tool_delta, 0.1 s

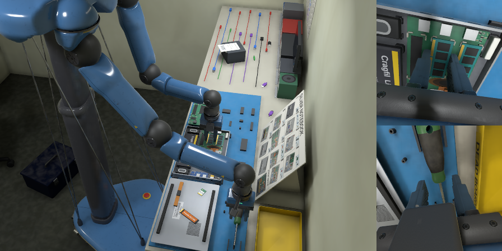R 171 1198 833, 0 100 0, 98 0 -20, 42. L 89 1226 1272, 0 100 0, 98 0 -20, 29. Base. Camera 1259, -1 67 74, 100 1 0

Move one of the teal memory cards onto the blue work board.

R500500500500500500500 L500500495500500500492 B500500500
